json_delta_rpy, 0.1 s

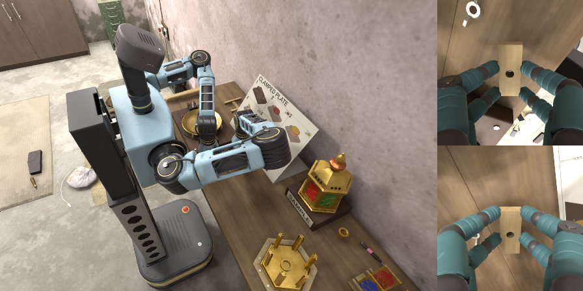R 398 -58 50, 1 0 -100, 95 -31 1, 20, tips 19 -17 130, 19 19 131, -19 18 131, -19 -18 130. L 257 -28 49, 0 0 -100, -90 -43 -1, 20, tips 19 18 130, 19 -19 130, -19 -18 131, -19 18 130. Base. Camera 10 -657 896, 28 61 -74, 91 -42 0

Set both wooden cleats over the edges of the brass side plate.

{"right": {"grip": 0.04}, "left": {"position": {"x": -0.3, "y": -0.1, "z": 0.3}, "rotation": {"roll": -0.2, "pitch": 0.2, "yaw": 0.0}, "grip": 0.05}}
